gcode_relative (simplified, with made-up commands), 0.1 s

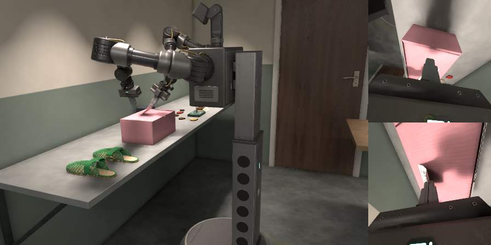R 475 -60 201, 58 10 -81, -81 -2 -58, 0. L 488 106 221, 0 -37 -93, 100 1 -1, 0. Base. Camera -411 1443 522, 40 -88 -24, -91 -40 -3

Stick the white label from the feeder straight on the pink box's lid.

T1 G91 G1 X-1.9 Y0.0 Z-7.1 A-0.1 B0.8 C0.0 S0.0
